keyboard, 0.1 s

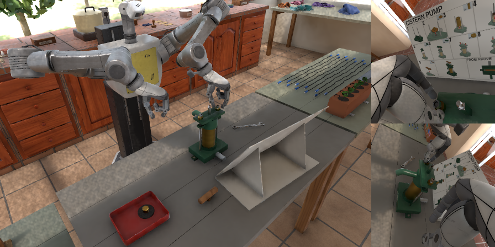R -118 501 788, 0 100 0, 98 0 18, 11, tips 15 31 134, 16 70 135, 7 47 80, -11 43 71. L 123 540 913, -1 100 -1, -97 -1 23, 11, tips 15 -31 134, 16 -70 135, 7 -47 80, -11 -44 71. Base. Camera 765, -2 57 82, 100 3 0

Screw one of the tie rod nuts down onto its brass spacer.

L> d1 q12 x1
